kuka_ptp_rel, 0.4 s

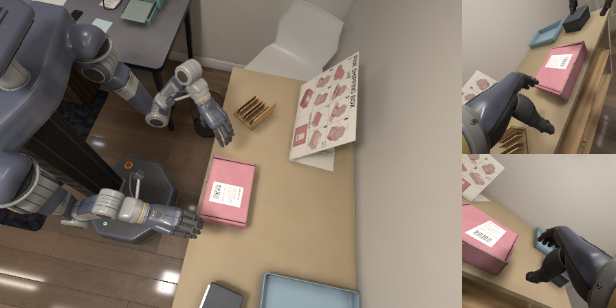R joints 15 2 -19 136 -4 -70 4, 460 -180 940, 50 0 -86, 86 0 50, 78, tips 15 0 124, 21 93 126, 4 93 126, -12 94 121, -27 95 107. L joints 8 31 -1 116 32 -108 -25, 470 147 935, 13 -8 -99, -77 62 -15, 96, tips 15 12 123, 21 -104 125, 4 -107 125, -13 -107 121, -28 -105 102. Torso joints 507. Base. Camera 563 -302 1753, -2 42 -91, 98 19 7

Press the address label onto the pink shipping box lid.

R: PTP_REL {A1 0.04, A2 0.02, A3 0.04, A4 -0.06, A5 0.08, A6 0.02, A7 -0.03}
R: GRIP(77.4)
L: PTP_REL {A1 5.38, A2 -2.24, A3 5.42, A4 1.34, A5 5.56, A6 1.03, A7 -4.16}
